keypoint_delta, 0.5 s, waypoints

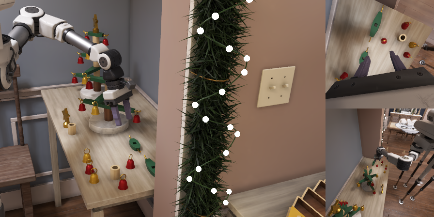R -115 625 1281, 23 96 -13, -49 0 -87, 56. Base. Camera 800, 2 41 91, 100 -4 0

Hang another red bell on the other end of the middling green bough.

R529599456 B500500500
